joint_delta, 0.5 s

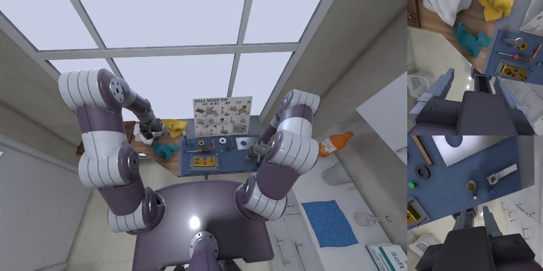R joints 30 36 39 105 -6 0 -13, 315 -338 123, 0 0 -100, -21 -98 0, 36. L joints 4 29 8 112 0 31 -5, 431 215 288, 0 0 -100, 0 -100 0, 94. Torso joints 928. Base. Camera 12 -6 921, 53 -5 -84, -9 -100 0

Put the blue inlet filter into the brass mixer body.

R596596493370537535409500 L500507488507499500500500 B500500500
